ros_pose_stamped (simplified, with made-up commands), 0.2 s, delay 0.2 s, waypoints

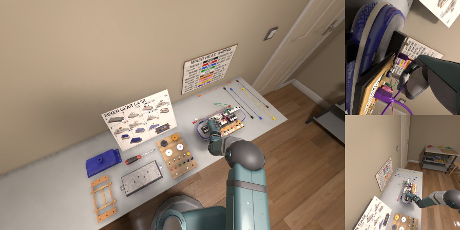R 317 648 127, 80 52 -30, -53 85 6, 0, tips 17 42 107, 19 51 108, 7 45 62. Base. Head 82 58. Camera -51 240 931, 7 52 -85, 99 -14 0
pose: {position: {x: 0.3170, y: 0.6483, z: 0.1268}, orientation: {x: -0.202, y: 0.779, z: 0.188, w: 0.563}}
gripper: {position: 0.0000}
thumb: {thumb_x: 0.0172, thumb_y: 0.0416, thumb_z: 0.1071}
index: {index_x: 0.0193, index_y: 0.0510, index_z: 0.1078}
middle: {middle_x: 0.0066, middle_y: 0.0453, middle_z: 0.0620}
base: {forward: 0.0000, left: 0.0000, turn_left: 0.000}
head: {pan: 1.432, tilt: 1.014}

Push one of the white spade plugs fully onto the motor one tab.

pose: {position: {x: 0.3170, y: 0.6483, z: 0.1248}, orientation: {x: -0.203, y: 0.780, z: 0.185, w: 0.562}}
thumb: {thumb_x: 0.0222, thumb_y: 0.0682, thumb_z: 0.0841}
index: {index_x: 0.0252, index_y: 0.0270, index_z: 0.0859}
middle: {middle_x: 0.0066, middle_y: 0.0452, middle_z: 0.0619}
head: {pan: 1.422, tilt: 1.013}
